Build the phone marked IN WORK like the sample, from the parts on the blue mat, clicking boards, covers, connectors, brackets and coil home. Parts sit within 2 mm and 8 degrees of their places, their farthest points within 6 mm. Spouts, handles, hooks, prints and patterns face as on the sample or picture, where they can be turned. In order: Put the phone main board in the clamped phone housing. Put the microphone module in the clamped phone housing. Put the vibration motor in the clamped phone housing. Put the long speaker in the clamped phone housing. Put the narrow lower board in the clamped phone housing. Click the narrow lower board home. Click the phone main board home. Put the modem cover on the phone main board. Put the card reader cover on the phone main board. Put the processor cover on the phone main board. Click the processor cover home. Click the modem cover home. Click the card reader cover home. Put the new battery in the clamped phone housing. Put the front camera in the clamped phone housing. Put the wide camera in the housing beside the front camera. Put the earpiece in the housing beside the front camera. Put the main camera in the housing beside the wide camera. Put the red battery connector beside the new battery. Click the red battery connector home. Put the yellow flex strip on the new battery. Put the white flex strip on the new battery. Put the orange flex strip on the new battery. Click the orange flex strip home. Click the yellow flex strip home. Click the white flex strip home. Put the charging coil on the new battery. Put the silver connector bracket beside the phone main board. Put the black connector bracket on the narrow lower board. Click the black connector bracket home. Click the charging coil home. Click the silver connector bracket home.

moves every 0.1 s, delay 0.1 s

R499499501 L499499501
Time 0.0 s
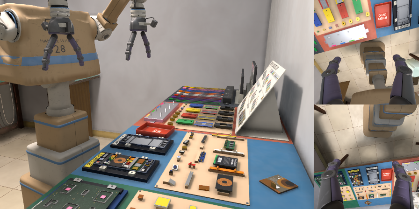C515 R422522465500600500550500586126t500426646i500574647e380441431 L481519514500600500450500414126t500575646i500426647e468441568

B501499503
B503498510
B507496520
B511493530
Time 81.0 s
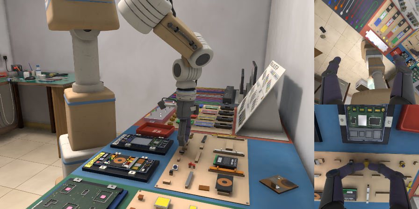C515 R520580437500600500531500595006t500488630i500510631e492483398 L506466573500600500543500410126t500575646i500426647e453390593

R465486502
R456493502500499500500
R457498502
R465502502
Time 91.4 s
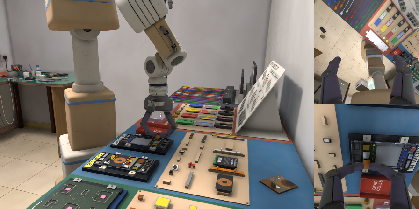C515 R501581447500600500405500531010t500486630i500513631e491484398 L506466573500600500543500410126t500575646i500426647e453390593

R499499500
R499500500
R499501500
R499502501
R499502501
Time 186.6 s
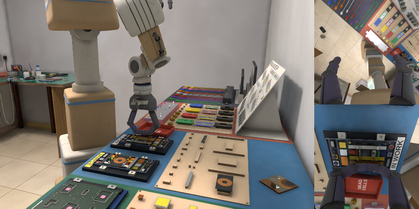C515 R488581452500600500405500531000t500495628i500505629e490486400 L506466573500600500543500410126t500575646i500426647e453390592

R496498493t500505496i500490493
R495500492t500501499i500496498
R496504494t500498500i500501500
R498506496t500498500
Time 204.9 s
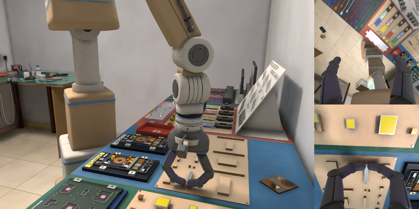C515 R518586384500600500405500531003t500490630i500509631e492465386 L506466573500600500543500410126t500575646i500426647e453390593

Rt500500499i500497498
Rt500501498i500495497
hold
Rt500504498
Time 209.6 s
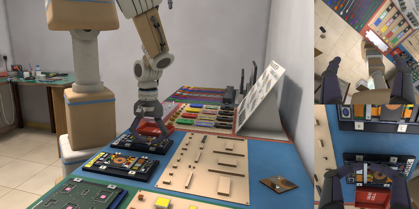C515 R493581437500600500405500530014t500484630i500515631e489476391 L506466573500600500543500410126t500575646i500426647e453390593

R525485507500501499500
R539490510
R548495511500502500500
R552498512
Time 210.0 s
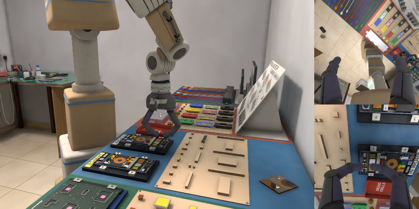C515 R509577440501600500405501532014t500484630i500515631e495477395 L506466573500600500543500410126t500575646i500426647e453390593

R551498512500502500500
R549498512500502500500
R544499511499502500500
R535500508499502500500
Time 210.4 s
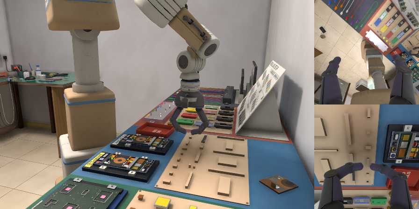C515 R530577445500600500406500535014t500484630i500515631e503482405 L506466573500600500543500410126t500575646i500426647e453390593

R524501506
R513502503
R504500501
R500499500500500499500
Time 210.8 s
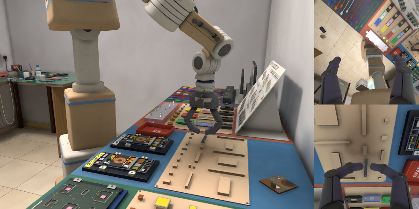C515 R537578447499600500407500536014t500484630i500515631e507483410 L506466573500600500543500410126t500575646i500426647e453390593

hold
hold
R498506501
R499514500
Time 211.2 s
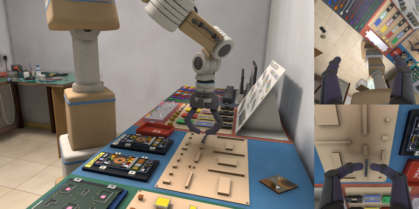C515 R537580447500600500407500536014t500484630i500515631e506483411 L506466573500600500543500410126t500575646i500426647e453390593

R499516500
R499513501
R498507500
hold
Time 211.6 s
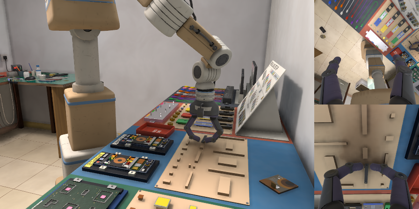C515 R537586447500600500407500536014t500484630i500515631e506486413 L506466573500600500543500410126t500575646i500426647e453390593

hold
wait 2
Rt500506500i500495500
hold
Ri500495500
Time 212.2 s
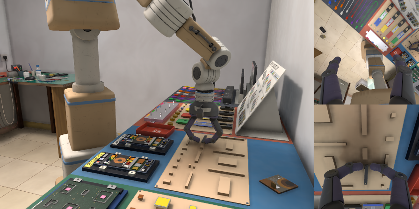C515 R537586447500600500407500536009t500487630i500513631e506486413 L506466573500600500543500410126t500575646i500426647e453390593

Rt500503500i500495500
Rt500503500i500495500
Rt500499500i500499500
Rt500500498i500496497
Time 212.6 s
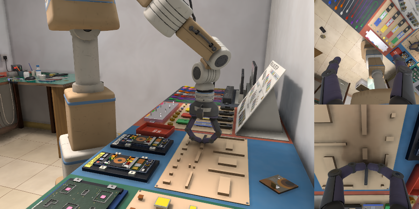C515 R537586447500600500407500536003t500490631i500510632e506486413 L506466573500600500543500410126t500575646i500426647e453390593

Rt500502497i500494495
hold
Rt500505498
Ri500495498
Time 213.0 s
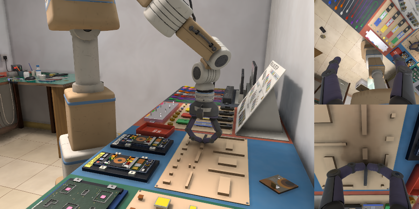C515 R537586447500600500407500536003t500489630i500509630e506486413 L506466573500600500543500410126t500575646i500426647e453390593

hold
hold
R499491501
R497483500
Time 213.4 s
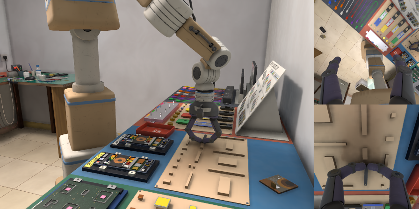C515 R537585447500600500407500536003t500490630i500509631e506485413 L506466573500600500543500410126t500575646i500426647e453390593

R486479499
R471480499
R458486498500499500500
R449493497
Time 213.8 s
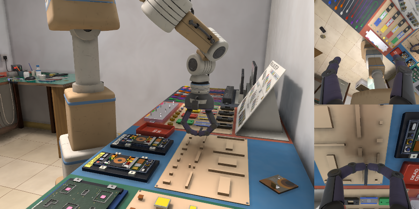C515 R530578446501600500407501536003t500490630i500509631e502482404 L506466573500600500543500410126t500575646i500426647e453390593

R445497497500499501500
R445498498500498501500i500493496
R445499498
R446499498500499500500
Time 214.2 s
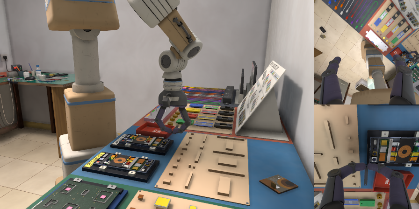C515 R507577445500600500406500533003t500490630i500509631e494480397 L506466573500600500543500410126t500575646i500426647e453390593

R445499497500499500500
R445499498501498500500
R451501498
R458503498500499500500
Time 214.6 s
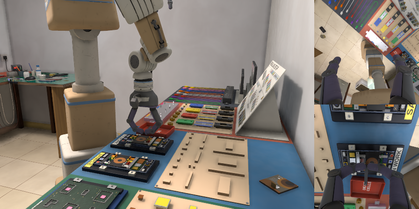C515 R484577443500600500405500531003t500490630i500509631e485479391 L506466573500600500543500410126t500575646i500426647e453390593

R473507499
R487509500
R495507500
hold
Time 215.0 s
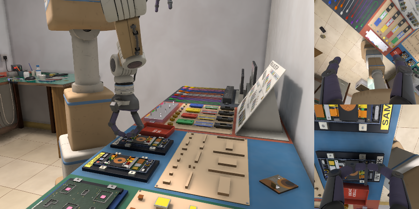C515 R474580443500600500405500531003t500490630i500509631e481481391 L506466573500600500543500410126t500575646i500426647e454390592

hold
hold
R499499501499500501500
R499501501496500502500
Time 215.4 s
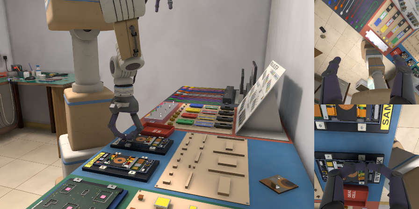C515 R474581442500600500405500531003t500490630i500509631e481481391 L506466573500600500543500410126t500575646i500426647e453390592

R500502500495500501500
R500503500
R500503500
R499503501
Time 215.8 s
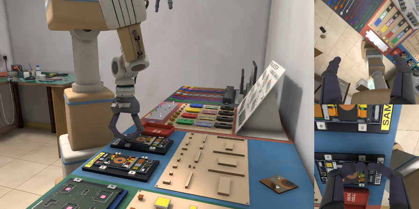C515 R475582442499600495405500531003t500490630i500509631e481484393 L506466573500600500543500410126t500575646i500426647e453390592

R499502500
hold
hold
hold
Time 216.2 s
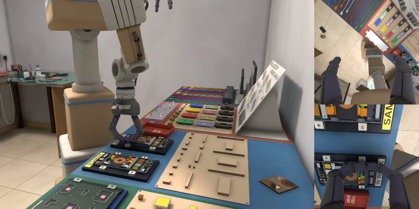C515 R475583442499600495405500531003t500490630i500509631e481484393 L506466573500600500543500410126t500575646i500426647e453390592

Rt500502499i500496498
Rt500499500i500499500
Rt500498500i500502500
Rt500495500i500505500
R498499501t500495500i500507500
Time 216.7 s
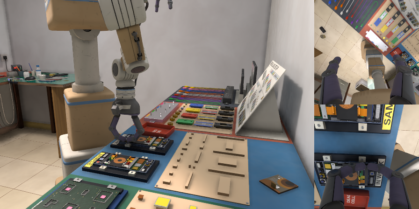C515 R475583442499600495405500531004t500489630i500510631e481484393 L506466573500600500543500410126t500575646i500426647e453390592

Rt500496500i500505500
hold
hold
R499496500t500499500
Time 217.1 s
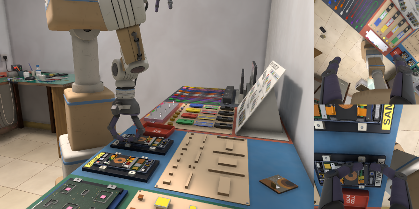C515 R475583442499600495405500531015t500484630i500516631e481484393 L506466573500600500543500410126t500575646i500426647e453390592

R499490500
R499487500501500500500
R498490500504500499500
R498494500505500498500
